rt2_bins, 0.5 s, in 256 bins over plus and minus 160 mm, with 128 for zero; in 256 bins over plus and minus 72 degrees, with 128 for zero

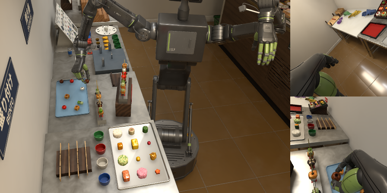R 218 -547 171, 17 37 -91, 91 -41 1, 10, tips 15 27 124, 16 61 126, 7 44 69, -10 41 61, -21 40 55. L 483 289 553, 0 0 -100, -100 0 0, 96, tips 15 12 123, 21 -106 124, 4 -106 125, -13 -107 122, -28 -104 102. Base. Camera 1566 -160 1161, -78 -2 -63, -5 100 3

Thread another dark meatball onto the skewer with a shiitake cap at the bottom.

0 106 150 148 128 129 142 255 128 128 128 128 128 128 128 128 128 128 128 128 128 128 128 128 129 128 128 128 128 0 128 128 128 128 128 128 128 128 128 128 128 128 128 128 128 128 128 128
